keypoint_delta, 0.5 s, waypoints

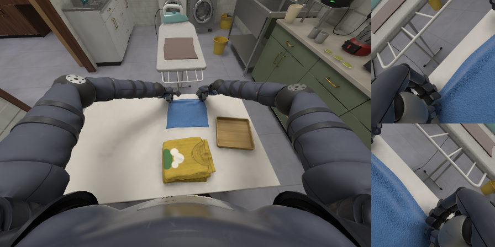R 107 606 580, -4 100 3, -36 -4 93, 2, tips 16 41 122, 21 58 125, 4 58 125, -12 55 122, -27 56 109. L -100 607 567, 3 100 3, -19 4 -98, 0, tips 16 -43 122, 21 -59 125, 4 -58 124, -12 -56 122, -28 -58 109. Base. Head 0 57. Camera 623, 0 84 54, 100 0 0

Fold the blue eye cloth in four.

R502504498499499503502500494t502521490i500486494m500493497r500499500l500498500 L500503497498500494499500503t502480490i499514495m500506498r500502500l500502500 B500500500 E499500
